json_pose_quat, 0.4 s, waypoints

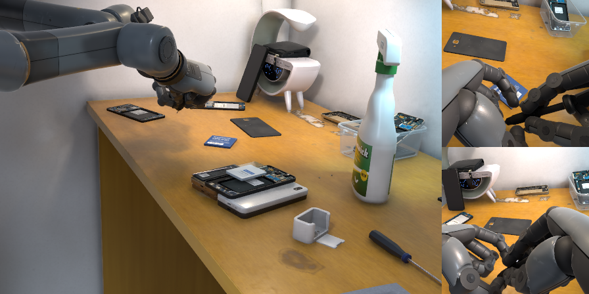R 516 -219 108, 28 65 -71, 92 -39 2, 1, tips 16 37 123, 24 54 124, 6 55 125, -14 43 56. L 524 -203 79, -26 -65 -71, -96 9 27, 12, tips 17 -26 107, 26 -66 109, 6 -43 73, -13 -40 65. Base. Camera -174 -1048 377, 65 68 -32, 73 -68 4
{"right": {"position": [0.516, -0.219, 0.108], "rotation": [0.205, -0.769, -0.514, -0.322], "gripper": 0.001, "thumb": [0.016, 0.037, 0.123], "index": [0.024, 0.054, 0.124], "middle": [0.006, 0.055, 0.125], "ring": [-0.014, 0.043, 0.056]}, "left": {"position": [0.524, -0.203, 0.079], "rotation": [0.351, 0.658, -0.650, 0.148], "gripper": 0.012, "thumb": [0.017, -0.026, 0.107], "index": [0.026, -0.066, 0.109], "middle": [0.006, -0.043, 0.073], "ring": [-0.013, -0.040, 0.065]}, "base": [0.000, 0.000, 0.000]}

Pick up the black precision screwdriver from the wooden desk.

{"right": {"gripper": 0.000, "thumb": [0.018, 0.054, 0.117], "index": [0.023, 0.047, 0.120], "middle": [0.006, 0.046, 0.121]}, "left": {"position": [0.525, -0.199, 0.084], "gripper": 0.013, "middle": [0.006, -0.043, 0.075], "ring": [-0.013, -0.040, 0.066]}}
